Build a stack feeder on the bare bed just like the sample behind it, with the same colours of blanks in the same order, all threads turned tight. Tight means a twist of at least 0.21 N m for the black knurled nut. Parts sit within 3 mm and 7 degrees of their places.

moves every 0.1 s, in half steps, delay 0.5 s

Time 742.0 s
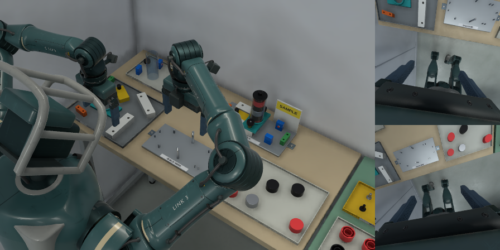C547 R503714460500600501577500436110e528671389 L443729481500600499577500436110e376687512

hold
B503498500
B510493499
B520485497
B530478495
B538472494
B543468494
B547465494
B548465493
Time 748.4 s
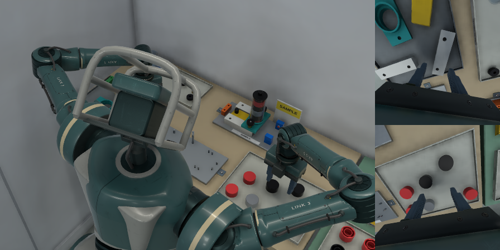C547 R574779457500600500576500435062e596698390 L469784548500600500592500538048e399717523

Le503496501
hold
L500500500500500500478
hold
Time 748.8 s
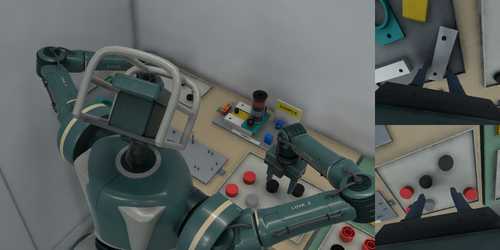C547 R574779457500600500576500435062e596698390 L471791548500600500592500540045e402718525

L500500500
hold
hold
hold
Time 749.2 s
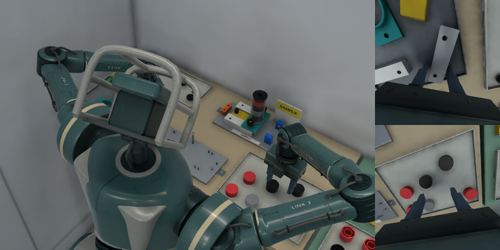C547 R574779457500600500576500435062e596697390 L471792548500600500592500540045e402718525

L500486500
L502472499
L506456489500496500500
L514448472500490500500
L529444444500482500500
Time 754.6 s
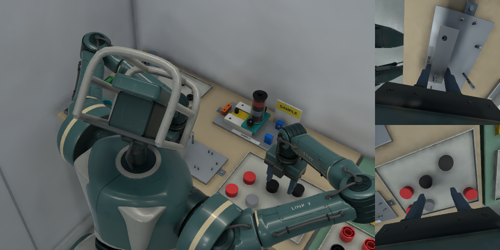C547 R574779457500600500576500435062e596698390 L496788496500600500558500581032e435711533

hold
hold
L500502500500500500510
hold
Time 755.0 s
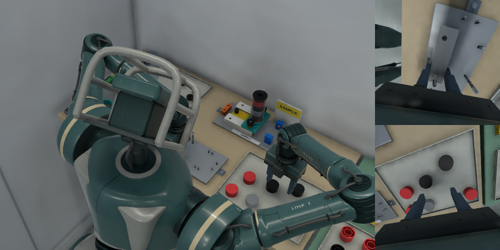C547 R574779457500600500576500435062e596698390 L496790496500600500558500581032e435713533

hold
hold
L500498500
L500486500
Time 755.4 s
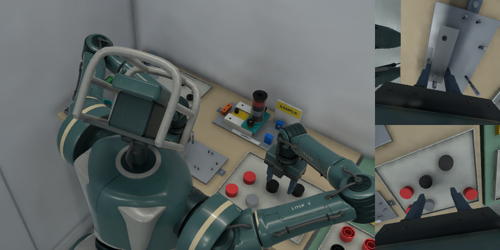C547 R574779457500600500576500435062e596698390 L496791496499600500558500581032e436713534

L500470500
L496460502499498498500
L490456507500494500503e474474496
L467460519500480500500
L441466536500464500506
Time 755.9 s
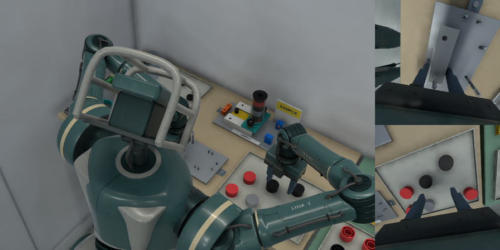C547 R574779457500600500576500435062e596698390 L496791496499600500558500581042e436713533

L410474554500452500500
L390478564500448500506
L381486568501448502500
L379490569501450502505
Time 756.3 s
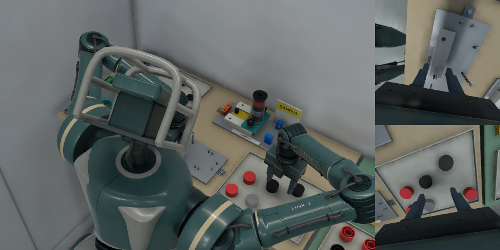C547 R574779457500600500576500435062e596698390 L495784496500600500557500582045e433710533

L378492571501450502500
L378496571499450503504
L378500571499450503500e423556405
L374502573501450502503e439554408
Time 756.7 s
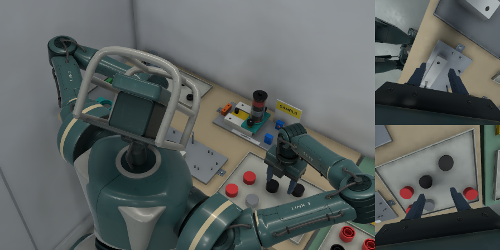C547 R574779457500600500576500435062e596698390 L479778506501600500529500596057e407712527

L376504572501450502500e456546421
L376508572502450504500e472530440
L384512569502450504500e480518454
L393514561502452504500e489512470
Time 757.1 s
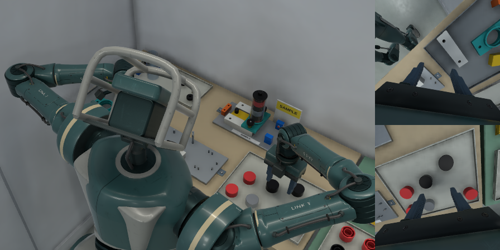C547 R574779457500600500576500435062e596698390 L451776523501600499489501599066e376727502

L413520550501456502500
L432524540501460502500
L459522526501474502500
L481520512
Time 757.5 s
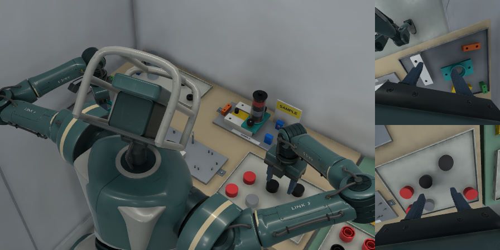C547 R574779457500600500576500435062e596698390 L427777537501600499455501589069e369735488

L495512504
L499506503503500501500
hold
hold
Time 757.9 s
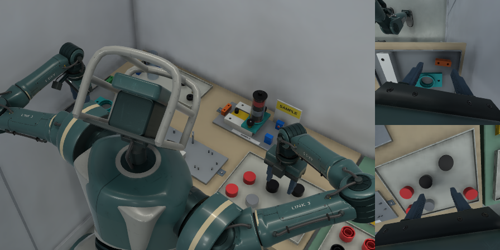C547 R574779457500600500576500435062e596698390 L410781547501600499430501571069e368735485

hold
L500510500
L503520501498498501495
L503532501e502504504
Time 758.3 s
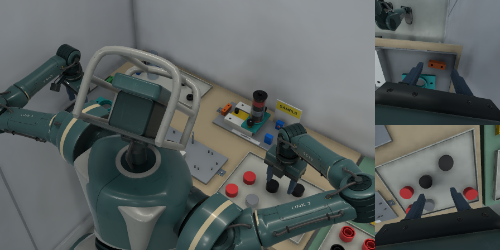C547 R574779457500600500576500435062e596698390 L409784548501600500428501570069e368735485

L503538503500498500500e501504502
L503532501e499502498
L500520500e499500498
L500510500e499500498
Le500502500
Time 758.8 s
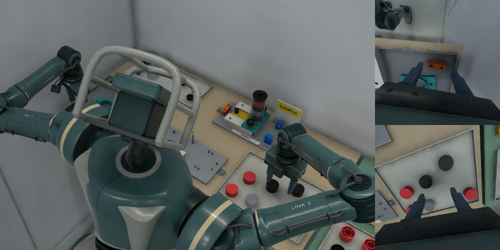C547 R574779457500600500576500435062e596698390 L409786548500600499428500569065e368735486

hold
L500500500500500500476
hold
hold
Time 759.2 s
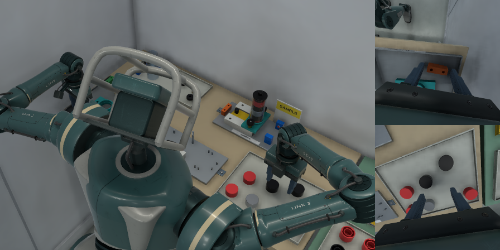C547 R574779457500600500576500435062e596698390 L410792548500600500427500569064e368736486

hold
hold
hold
hold
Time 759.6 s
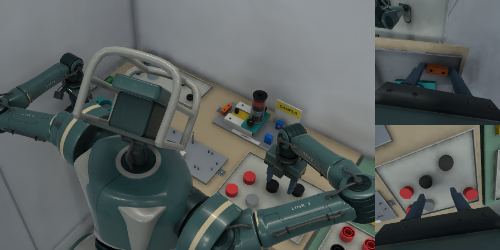C547 R574779457500600500576500435062e596698390 L410792548500600500427500569063e368736486

L500500500500500500490
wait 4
L500488500
L504476498500502500500
L521466493500516500500
L543464484500532500500
L575466472498550501500e512494528
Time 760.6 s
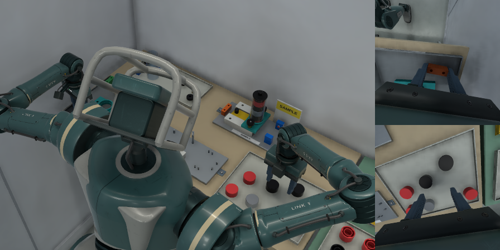C547 R574779457500600500576500435062e596698390 L410792548500600500427500569047e368736486

L599468462498560501500
L615474458500564500500
L619480454499564498500
L621486453499564498500
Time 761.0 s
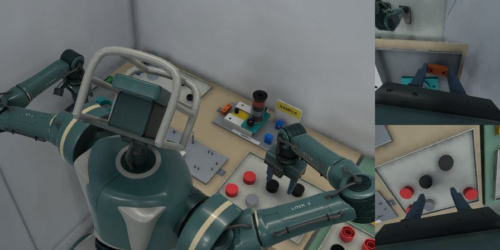C547 R574779457500600500576500435062e596698390 L414786547500600500435500576047e368735487

L621492453499564498500
L623496452499564498500
L619500454499564498500
L612506457497562499500e589452577
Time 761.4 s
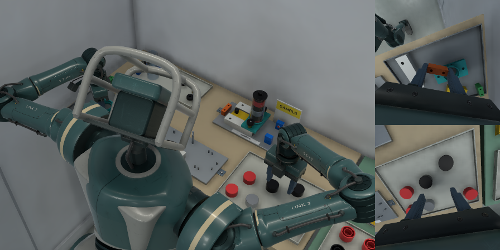C547 R574779457500600500576500435062e596698390 L433781539499600500469500595047e371732494

L599512462499558498500e593454565
L579518471499550498500e579468549
L559524479499542498500
L533524490499526498500
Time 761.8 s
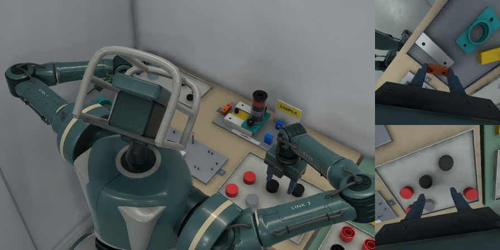C547 R574779457500600500576500435062e596698390 L458780529499600500515500599047e382723510

L512520497
L502514499
hold
hold
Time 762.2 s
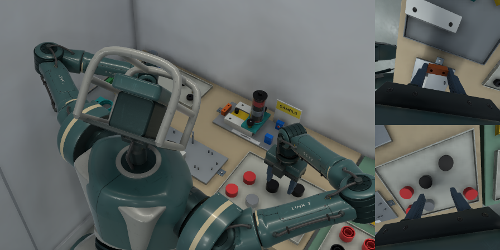C547 R574779457500600500576500435062e596698390 L477783521499600500555501583047e404714525

hold
L498502501
hold
hold
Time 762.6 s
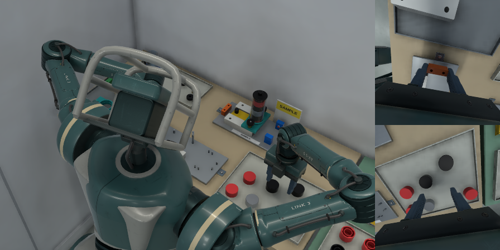C547 R574779457500600500576500435062e596698390 L479786520500600500559500581047e406714526

hold
hold
hold
hold
L503500501
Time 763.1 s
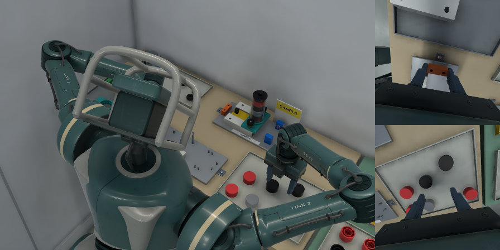C547 R574779457500600500576500435062e596698390 L479787520500600500559500581047e406714526

L506502499
L506504498
L502506499
L500510500
L500512500
L500510500
L500510500
L500510500
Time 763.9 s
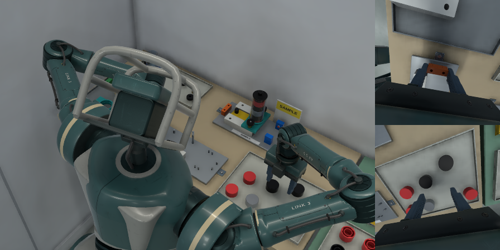C547 R574779457500600500576500435062e596698390 L479787520500600500559500581047e407714527

L500510500
L500508500
hold
hold
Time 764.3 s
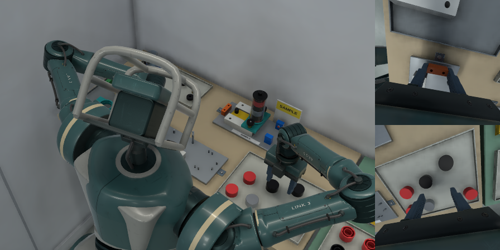C547 R574779457500600500576500435062e596698390 L479789520500600500559500581047e407715527

L500500500
hold
hold
hold
L500500500500500500510
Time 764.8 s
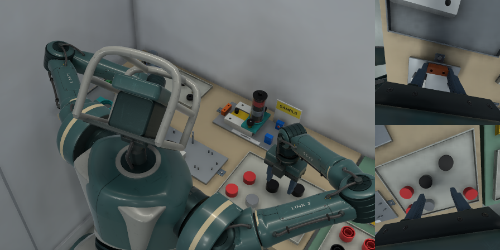C547 R574779457500600500576500435062e596698390 L480791520500600500559500581047e408715527

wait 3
L500496500
L500484500
L497472499500504500500
L493462499500512500500
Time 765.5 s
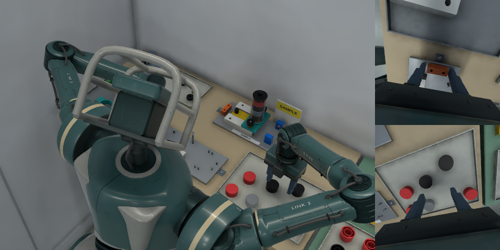C547 R574779457500600500576500435062e596698390 L480791520500600500559500581057e408715527

L479460502501530502500
L454462504501564502500
L428468504500592500500
L408476504498604501500
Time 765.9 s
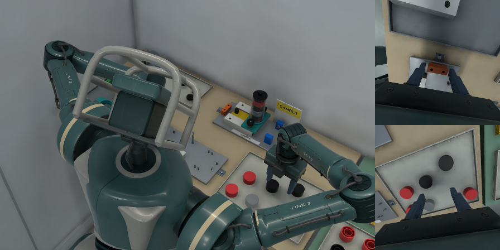C547 R574779457500600500576500435062e596698390 L479789520500600500559500581057e407715527

L402484505499606503497
L403492506499608503500
L409502506499604503500e431546419
L422510505500596504500e445544428
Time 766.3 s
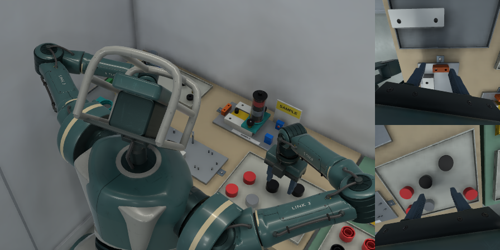C547 R574779457500600500576500435062e596698390 L473781521500600501582500557057e401715524

L442516503499578503500
L466520501501550502500
L486518502501522502500
L496510502
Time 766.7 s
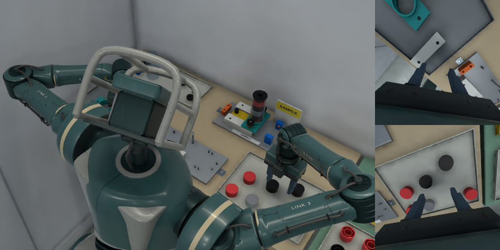C547 R574779457500600500576500435062e596698390 L453778522501600500599499485054e381723509

L500504500
hold
hold
hold
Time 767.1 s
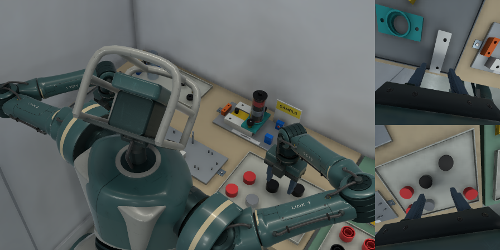C547 R574779457500600500576500435062e596698390 L443781522500600500581500442054e373730496

L500512500500500500497
L497524499500500500495
L497538497500498500500
L496544495
L497538497
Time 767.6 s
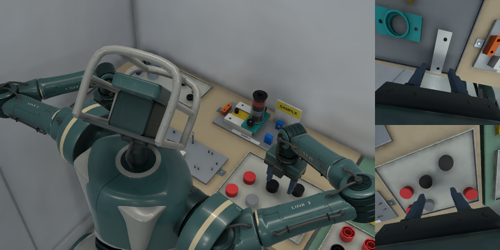C547 R574779457500600500576500435062e596698390 L443782522500600500581500441054e373730496

L500524500
L500512500
hold
hold
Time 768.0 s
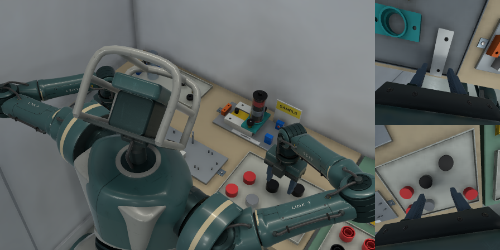C547 R574779457500600500576500435062e596698390 L443787522500600500581500441049e372730496

L500498500500500500474
hold
L500500500
hold
